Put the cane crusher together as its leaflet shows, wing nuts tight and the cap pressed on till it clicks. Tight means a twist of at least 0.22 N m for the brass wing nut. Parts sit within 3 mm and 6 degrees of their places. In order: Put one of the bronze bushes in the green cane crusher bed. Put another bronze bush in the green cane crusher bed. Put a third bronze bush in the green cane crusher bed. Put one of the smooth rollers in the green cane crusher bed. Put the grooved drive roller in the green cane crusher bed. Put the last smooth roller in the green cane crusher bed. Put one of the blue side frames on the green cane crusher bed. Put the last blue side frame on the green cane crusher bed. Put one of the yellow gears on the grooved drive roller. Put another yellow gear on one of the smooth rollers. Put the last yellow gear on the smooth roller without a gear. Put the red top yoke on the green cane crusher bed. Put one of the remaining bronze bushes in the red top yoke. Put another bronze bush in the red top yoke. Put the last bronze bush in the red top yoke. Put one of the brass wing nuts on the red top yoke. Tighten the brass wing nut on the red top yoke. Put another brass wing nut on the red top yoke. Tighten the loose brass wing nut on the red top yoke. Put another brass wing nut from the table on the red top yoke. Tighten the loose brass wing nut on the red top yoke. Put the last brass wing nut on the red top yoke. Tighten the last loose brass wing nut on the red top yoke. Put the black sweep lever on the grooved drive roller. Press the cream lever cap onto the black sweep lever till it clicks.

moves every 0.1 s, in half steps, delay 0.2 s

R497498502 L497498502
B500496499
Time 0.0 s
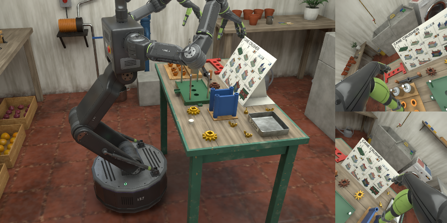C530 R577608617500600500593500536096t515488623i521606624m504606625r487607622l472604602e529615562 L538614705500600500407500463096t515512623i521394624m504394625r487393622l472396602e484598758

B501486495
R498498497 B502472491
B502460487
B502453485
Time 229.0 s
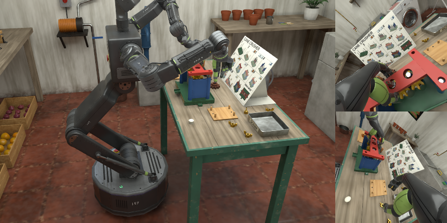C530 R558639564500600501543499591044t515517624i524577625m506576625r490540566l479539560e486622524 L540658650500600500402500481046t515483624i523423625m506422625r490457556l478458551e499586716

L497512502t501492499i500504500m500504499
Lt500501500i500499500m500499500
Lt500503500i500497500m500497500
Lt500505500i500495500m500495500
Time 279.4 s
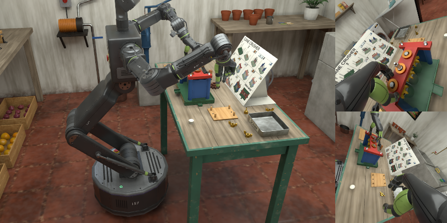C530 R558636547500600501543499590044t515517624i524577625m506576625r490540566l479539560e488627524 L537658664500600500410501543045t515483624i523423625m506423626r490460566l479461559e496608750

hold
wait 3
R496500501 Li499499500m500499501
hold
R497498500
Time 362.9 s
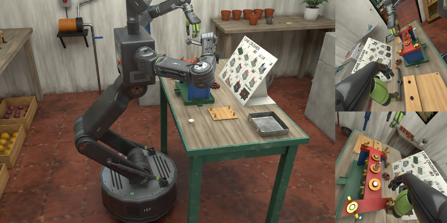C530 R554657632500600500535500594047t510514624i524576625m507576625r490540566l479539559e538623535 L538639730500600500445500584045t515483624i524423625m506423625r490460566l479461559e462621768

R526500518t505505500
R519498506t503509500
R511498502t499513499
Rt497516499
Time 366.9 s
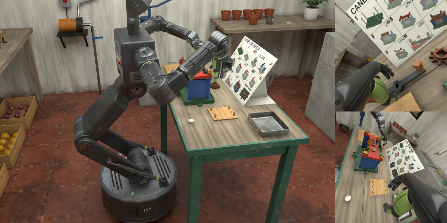C530 R558639563500600500543500591044t515517624i524577625m507576625r490540566l479539559e496630509 L565688717500600500401500487044t515483624i524423625m506424625r490460566l479461559e482630762

hold
L500498503
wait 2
L498500501
L500512503
L500526503
L498534504
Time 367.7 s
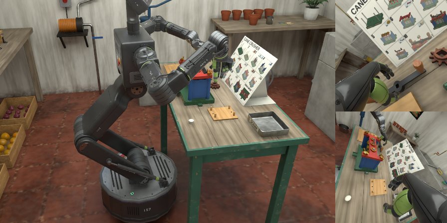C530 R558639564500600500543500591044t515517624i524577625m507576625r490540566l479539559e496630509 L565689717500600500401500487044t515483624i524423625m506424625r490460566l479461559e482631762

L498536504e502512499
L498532501e502510499
Re500504500 L498526501e502510496
L497518500e500508500
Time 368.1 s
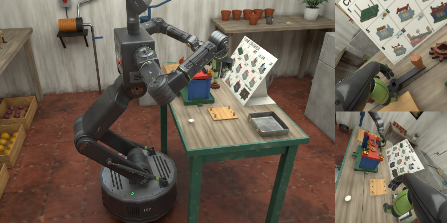C530 R558639564500600500543500591044t515517624i524577625m507576625r490540566l479539559e496629508 L565696718500600500401500487042t515481624i524423625m506424625r490460566l479461559e482633762

Lt500504500e500504500
Lt501505501
Lt501503501i500505500m500504500
hold
Lt501502500m500504500
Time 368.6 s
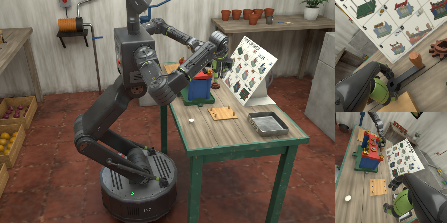C530 R558639563500600500543500590044t515517624i524577625m507576625r490540566l479539559e496630509 L566698717500600500401500487041t514479624i524423625m506424625r490460566l479461559e483634762

Li500504500m500504500
Li500504500m500504500
Li500504500m500504500
Li500504500m500504500
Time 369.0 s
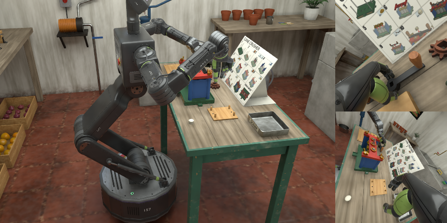C530 R558639564500600500543500590044t515517624i524577625m507576625r490540566l479539559e496630509 L566698717500600500401500487034t514479624i524429625m506429625r490460566l479461559e483634762

Li500504500m500499500
Lt501496500i500502500m500502500
Lt502484497i499506498m500507497r500500498l500500498
L494498502t503474493i498511496m500512495r500500497
L497486502t503472491i498514495m499514494l501500497
L498472501t502475493i498513497m499513496r500500497
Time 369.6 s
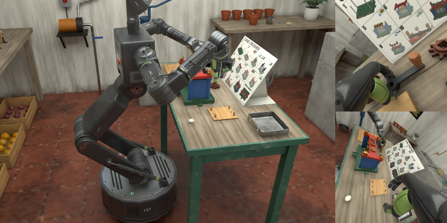C530 R558639564500600500543500590044t515517624i524577625m507576625r490540566l479539559e496630509 L565698717500600500401500487030t515477624i524433625m506432625r490460565l479461559e482634762

L500454500t501480495i498511498m499511497r500500497l501499498
L500444500t502477493i498512497m500513496l500500498
L498448501t502474492i498514496m500514495r500500497l500500498
L498464501t502472491i498515495m500514494l500500498
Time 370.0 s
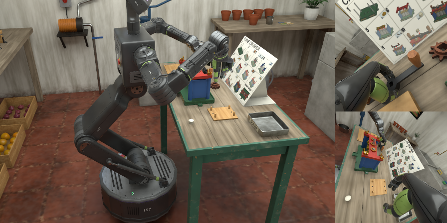C530 R558639564500600499543500590044t515517624i524577625m507576625r490540566l479539559e496630509 L565692718500600500401500487028t515476624i524433626m505432625r490460561l479460556e482631762

L498480501r500499497l500499498
Li498514495l500499498
Lr500499498l500499498
hold
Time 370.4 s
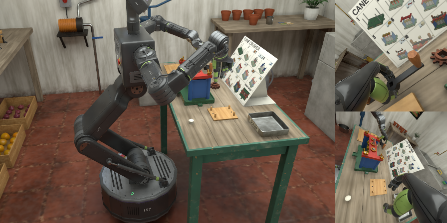C530 R558639564500600500543500590044t515517624i524577625m507576625r490540566l479539559e496630509 L565687718500600500401500487028t515476624i524434625m506433625r490460558l478460553e481630762

L498494501
L498478501r500499499l500499499
L496458498
L493434490e500464497
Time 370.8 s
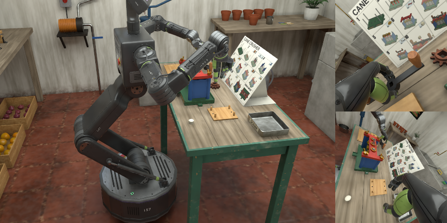C530 R558639564500600500543500590044t515517624i524577625m507576625r490540566l479539559e496630509 L565686718500600500401500487028t515476624i524434625m506433625r490459557l478459552e481629762

L490416480i498513496r499498499
L484406462
L478408447500498500500
L472418436
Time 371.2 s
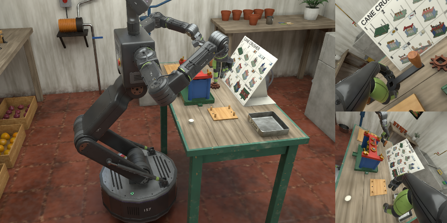C530 R558639564500600500543500590044t515517624i524577625m507576625r490540566l479539559e497631509 L564672714500600500401500486028t515476624i524434625m506433625r490457556l478458551e482621761

L472420429
L469426426
L467432422500498500500e535448464
L465440416e539446456
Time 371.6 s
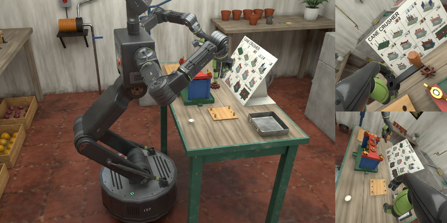C530 R558639564500600500543500590044t515517624i524577625m507576625r490540566l479539559e497630509 L558654700500600500401500486028t515476624i524434625m506433625r489457556l478458551e488612756

L462446413e540446447
L460458410501498502500e541452442
L460466407t501472491e542454433
L461476404e543458428
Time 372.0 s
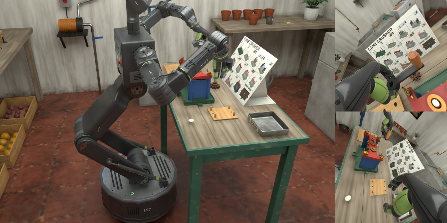C530 R558639563500600499543501590044t515517624i524577625m507576625r490540566l479539559e496630509 L551642681500600500401500484028t515476624i524434625m506433625r489457556l478458551e497601745

L461482404e541460422
L461494412500498500500e535466421
L465504424
L477514450
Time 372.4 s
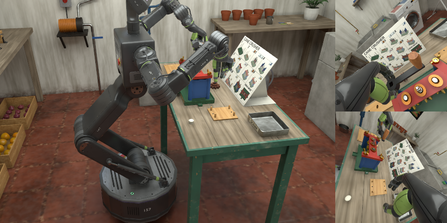C530 R558639563500600500543500591044t515517624i524577625m507576625r490540566l479539559e496630509 L543638659500600500401500484028t514476624i524434625m506433625r489457556l478458551e505593729

L490522480
R498498504 L496518498
hold
hold
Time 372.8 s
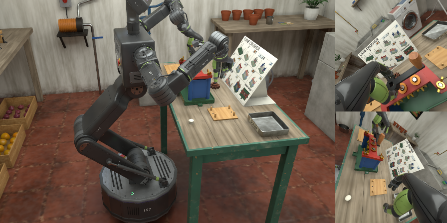C530 R558639563500600500543500590044t515517624i524577625m507576625r490540566l479539559e496630509 L539643650500600500401500483028t514476624i524434625m506433625r489457556l478458551e509593723

hold
L500498500500496500500
L501502502500492500500
L501512502
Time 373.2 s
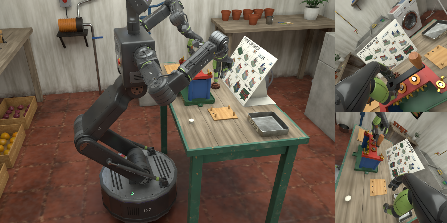C530 R558639563500600500543500591044t515517624i524577625m507576625r490540566l479539559e496630509 L539643650500600500401500483028t514476624i524434625m506433625r489457556l478458551e509593722

L498520501
L497522502
L497520502
hold
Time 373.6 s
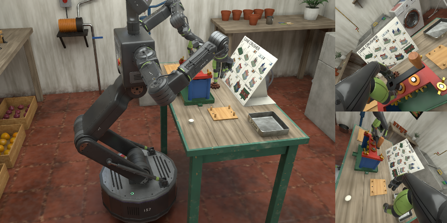C530 R558639563500600500543500590044t515517624i524577625m507576625r490540566l479539559e496630509 L540647650500600500402500480028t514476624i524434625m506433625r489457556l478458551e511594721

L498500501
hold
hold
L497504502
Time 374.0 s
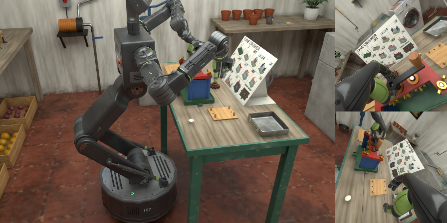C530 R558639563500600500543500590044t515517624i524577625m507576625r490540566l479539559e496630509 L540649650500600500402500480028t514476624i524434625m506433625r489457556l478458551e511595721

L497514502
L498518501
L498518501t502478494i499510497m500511496
Lt501492499i500503499m500504499
Lt500501500i500499500m500499500
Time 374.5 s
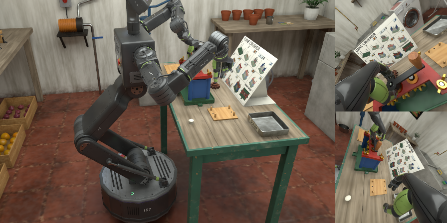C530 R558639563500600500543500590044t515517624i524577625m507576625r490540566l479539559e496630509 L540653650500600500402500480028t514476624i524434625m506432625r489457556l478458551e512597721

Lt500503500i500497500m500497500
Lt500505500i499495500m500495500
Lt501508500i499489500m500491500r500502504l501502503
Lt501506500i500491500l500501503
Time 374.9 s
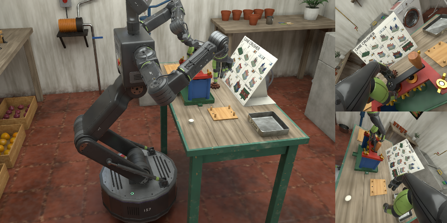C530 R558639563500600500543500591044t515517624i524577625m507576625r490540566l479539559e496630509 L540653650500600500402500480033t514479624i524432625m506430625r489457556l478458551e512597721

Lt501502500i500495500m500496500r500502507l501502505
Lr500500504l500501503
Lr500500503l500500502
Lr500500502l501501503
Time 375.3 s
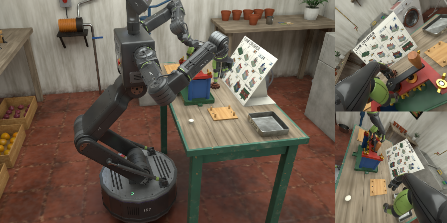C530 R558639563500600500543500590044t515517624i524577625m507576625r490540566l479539559e496630509 L540654650500600500402500480047t514485624i524422625m506422625r490459561l478460555e512597721

Lr500500502
Lr500500502l501501503
Lr500500502
hold
R497494502t500503500i500496500m500497500 L498496501r500501501
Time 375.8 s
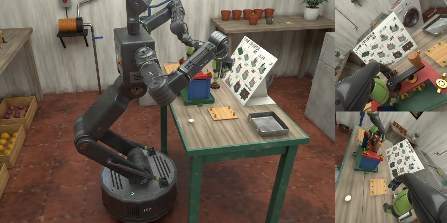C530 R558639563500600500543500590044t515517624i524577625m507576625r490540566l479539559e496630509 L540654650500600500402500480046t515484624i523423625m506422625r490459565l479461559e512597721

R494482502t501508499m500497499r500500499 L498478501
R486474505500498500500t500503500m500497500r499500500 L498454501
R461502512500492500500t500508499i500496499m500496499r500500499l500500499 L498426504500506500500e478466507
R436538515500486500500t500498501i501500500m500501501r500500501l501500500 L497410512500516500500t500499500m500501500e468464521
R423558518500482500500i500500501m500500501l500500501 L494416535499526498500
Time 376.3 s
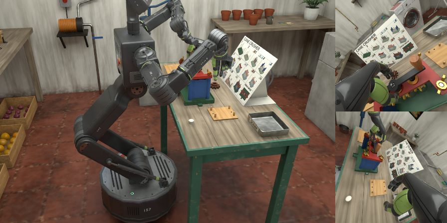C530 R556636564500600500541500591036t515522624i524573625m507573625r490540566l479539559e495630508 L540647650500600500402500480046t515484624i523423625m506422625r490460566l479461560e510593722

R424562519503482500500t500496501i500501501m500501501l500500501 L490436560500532500500
R432568519503482500500 L489466586498532501500
R442574516500482500500e433520500 L487490600498532501500
R457576512500488500500r500500499e442520503 L487502605500532500500
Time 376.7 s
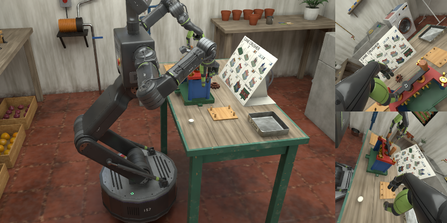C530 R541649567500600500529500596037t515521625i524573626m507573626r490540567l478539560e479634506 L539631659500600500400500500045t515483624i523423625m506423625r490460566l479461559e500594738

R469576508 L489502606500530500500
R479576506501498502500 L488502604500528500500
R487578502 L487502605500530500500
R494578502 L488504607500532500500
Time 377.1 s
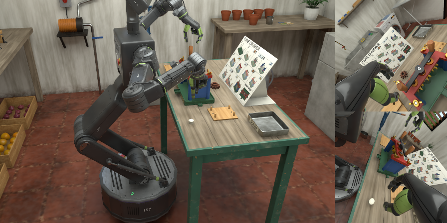C530 R532667570500600500522500597037t515521625i524573626m507573626r490540566l478539560e468637507 L536631682500600500403500523045t515483624i523423625m506423625r490460566l479461560e483607758

R497574502e487502502 L491504607500530500500e411544542
R498562501e494506502 L489502608500530500500
R500544500 L488502607500530500500
R500520500 L488502604500530500500
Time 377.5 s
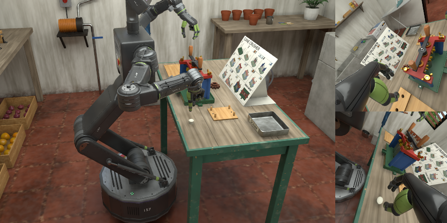C530 R531684570499600500522500598037t515521625i524573626m507573626r490540566l478539560e465637508 L533632705501600500410501544045t515483624i523423625m506423625r490460566l479461560e464618767

L491504604501530502500
R501500502 L491506602501530502500
L490512593500528500500
L493524560502518499500
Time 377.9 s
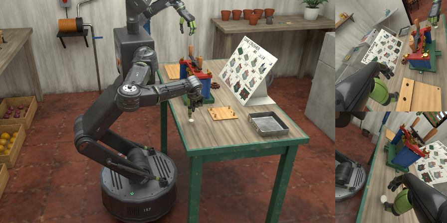C530 R531688570500600500522500598037t515521625i524573626m507573626r490540566l478539560e465637508 L530633727500600499422500563045t515483624i523423625m506423625r490460566l479461560e453623770

R500498500 L498532524
L501524504
hold
hold
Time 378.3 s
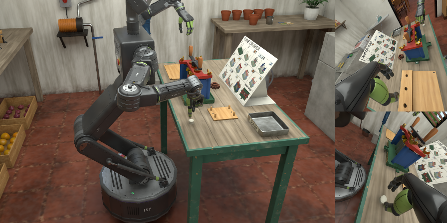C530 R531688570500600500522500598037t515521625i524573626m507573626r490540566l478539560e465637508 L528638738500600500430500571045t515483624i523423625m506423625r490460566l479461560e450626770

hold
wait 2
R502500499 L503500500
R503500500
hold
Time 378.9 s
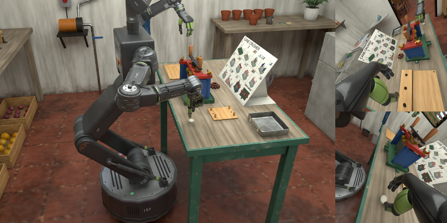C530 R531688570500600500522500598037t515521625i524573626m507573626r490540566l478539560e465637508 L528639738500600500429500571045t515483624i523423625m506423625r490460566l479461560e450626770

hold
hold
R503514498
R505528496
R503536498 L502500499
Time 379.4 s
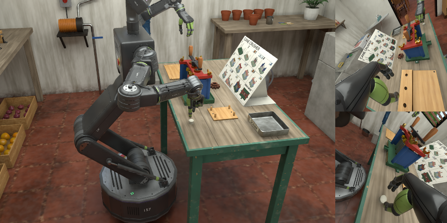C530 R531688570500600500522500598037t515521625i524573626m507573626r490540566l478539560e465636507 L529639738500600500429500571045t515483624i523423625m506423625r490460566l479461560e450626770

R502536499
R500534497
R500528500
R500516500
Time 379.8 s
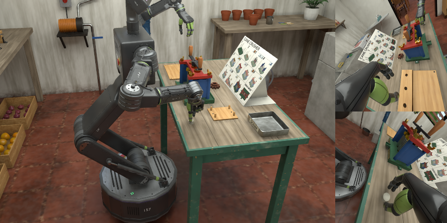C530 R532696569500600500522500598037t515521625i524573626m507573626r490540566l478539560e467636507 L529639738500600500429500571045t515483624i523423625m506423625r490460566l479461560e450626770

hold
hold
Rt500506500i500494500m500494500
hold
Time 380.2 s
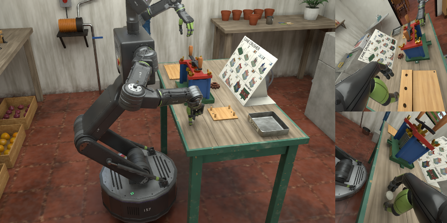C530 R532700569500600500522500598037t515521625i524573626m507573626r490540566l478539560e467635507 L529639738500600500429500571045t515483624i523423625m506423625r490460566l479461560e450626770

Ri500493500m500494500
Rt500505500i500493500m500494500
Rt500505500i500493500m500494500
Rt500505500i500493500m500494500
